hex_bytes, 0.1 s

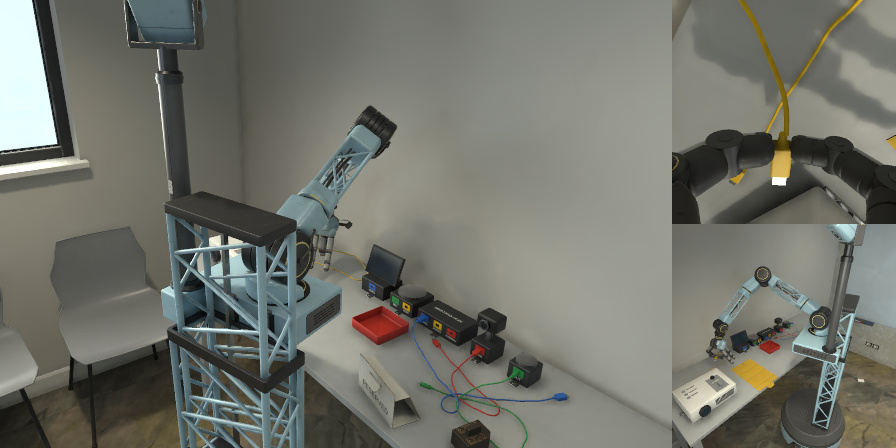R -21 908 1945, -1 97 24, -19 23 -95, 9, tips 0 -19 156, 30 124 158, 0 14 159, -30 125 157. Base. Camera 1794, 1 38 93, 100 -2 0

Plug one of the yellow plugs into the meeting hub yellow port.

8599267B680380A80DFFF800800800800800800800800800800800800800800800
